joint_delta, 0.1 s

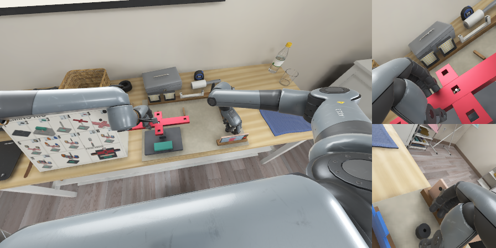R joints 51 57 -78 93 83 -99 -161, 453 -315 59, 0 0 -100, -88 -48 0, 50, tips 17 13 123, 27 80 124, 6 80 125, -13 40 66. L joints 75 67 -91 120 -139 55 -91, 480 96 169, -1 -10 -100, -100 5 0, 29, tips 17 -23 124, 25 -69 125, 6 -68 124, -14 -43 56. Torso joints 723. Base. Head -10 58. Camera 118 -12 703, 52 -9 -85, -17 -98 0

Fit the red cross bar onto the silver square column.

R500500500501500500500499t500500500i500500499m500500500r500500500 L498500500500497497502485t506456481i498522492m500522490r500500500 B500500500 E500499
